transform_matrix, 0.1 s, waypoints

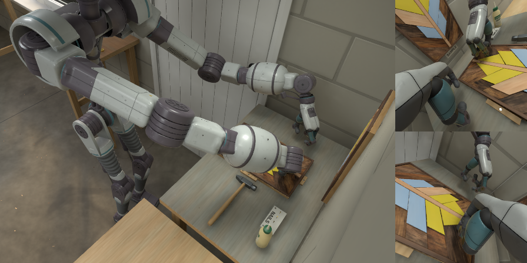R 826 97 898, 0 0 -100, 23 97 0, 0, tips 30 54 100, 26 59 153, 9 54 93. L 837 304 925, 0 0 -100, -74 67 0, 28, tips 24 -25 133, 25 -92 135, 9 -54 93. Base. Camera 804 -719 1897, -30 62 -73, 89 46 3
right matrix: -0.973 0.231 0.001 0.826 0.231 0.973 0.000 0.097 -0.001 0.000 -1.000 0.898; gripper: 0.000; thumb: 0.030 0.054 0.100; index: 0.026 0.059 0.153; middle: 0.009 0.054 0.093
left matrix: -0.669 -0.743 0.003 0.837 -0.743 0.669 0.004 0.304 -0.004 0.000 -1.000 0.925; gripper: 0.028; thumb: 0.024 -0.025 0.133; index: 0.025 -0.092 0.135; middle: 0.009 -0.054 0.093
base: 0.000 0.000 0.000

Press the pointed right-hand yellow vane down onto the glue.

right matrix: -0.973 0.231 0.001 0.825 0.231 0.973 0.000 0.100 -0.001 0.000 -1.000 0.899; thumb: 0.030 0.055 0.100; index: 0.026 0.060 0.153
left matrix: -0.671 -0.741 0.003 0.837 -0.741 0.671 0.005 0.303 -0.006 0.001 -1.000 0.925; thumb: 0.024 -0.024 0.133
base: -0.001 0.000 0.000
